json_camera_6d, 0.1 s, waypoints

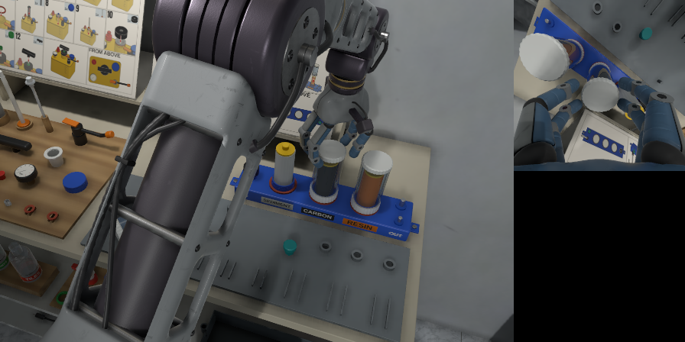R 144 -40 858, -2 69 72, -93 24 -26, 56, tips 18 -36 146, 18 36 146, -18 36 147, -18 -36 147. Camera 748, 2 -70 -72
{"arm": {"position": [0.144, -0.040, 0.858], "rotation": [0.355, 0.681, -0.640, -0.934, 0.241, -0.262], "gripper": 0.056, "thumb": [0.018, -0.036, 0.146], "index": [0.018, 0.036, 0.146], "middle": [-0.018, 0.036, 0.147], "ring": [-0.018, -0.036, 0.147]}}

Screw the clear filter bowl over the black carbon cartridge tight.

{"arm": {"position": [0.143, -0.041, 0.857], "rotation": [0.352, 0.682, -0.641, -0.936, 0.239, -0.260], "gripper": 0.049, "thumb": [0.018, -0.031, 0.146], "index": [0.018, 0.031, 0.146], "middle": [-0.018, 0.031, 0.147], "ring": [-0.018, -0.031, 0.147]}}
